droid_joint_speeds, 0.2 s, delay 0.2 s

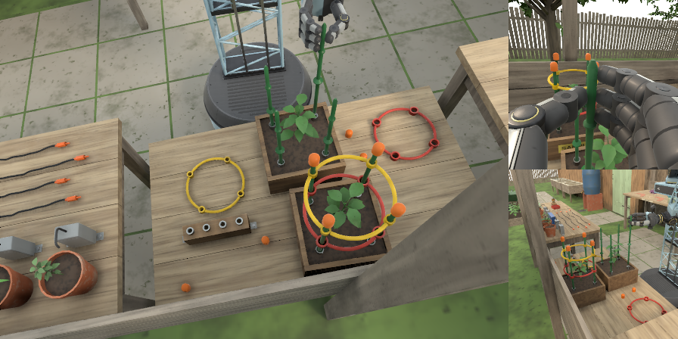R joints -60 67 -10 135 -116 91 -67, 565 214 486, 99 -17 -1, -17 -99 1, 6, tips 0 -18 175, 30 11 178, 0 11 178, -30 12 178. Torso joints 753. Base. Camera 1237 57 1158, -43 -6 -90, 8 99 -11

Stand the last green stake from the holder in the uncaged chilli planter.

[0.00, 0.00, 0.00, 0.00, 0.00, 0.00, 0.00, 1.00, 0.000, 0.000, 0.000, 0.000, 0.000, 0.000, 0.000, 0.000, 0.000, 0.000, 0.000, 0.000, 0.000, 0.000, 0.000, 0.00]
